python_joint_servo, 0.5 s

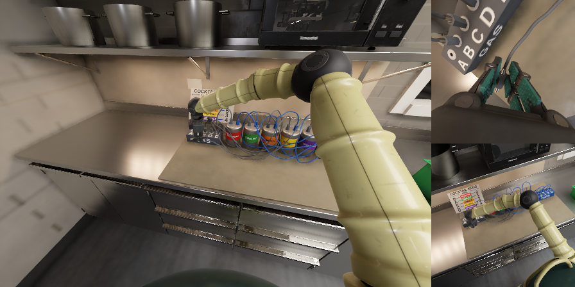R joints 120 -1 52 80 118 52 139, 836 209 114, 26 11 -96, -91 -30 -28, 18. Torso joints 660. Base. Camera 137 11 603, 80 10 -60, 13 -99 0
arm.servo_j([2.091, -0.017, 0.908, 1.388, 2.057, 0.899, 2.426])
arm.gripper.move(0.018)
torso.move(0.660)
base.move(0.000, 0.000, 0.000)

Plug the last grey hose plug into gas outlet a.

arm.servo_j([2.125, 0.004, 0.909, 1.475, 1.887, 0.764, 2.236])
arm.gripper.move(0.000)
